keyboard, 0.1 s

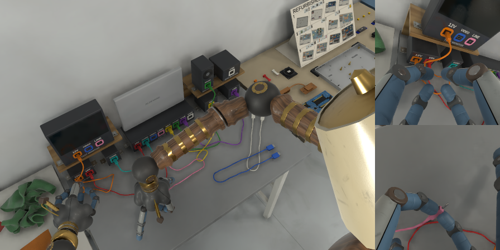R -171 1133 483, 0 100 0, -90 0 44, 5, tips 0 -12 162, 122 0 175, 0 13 162, -123 0 175. L -430 1035 505, -12 44 89, 14 -88 45, 25, tips 0 22 179, 22 0 179, 0 -22 179, -22 0 179. Base. Camera 1184, -4 80 60, 100 5 0

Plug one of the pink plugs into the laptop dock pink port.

R> d1 r4 x5
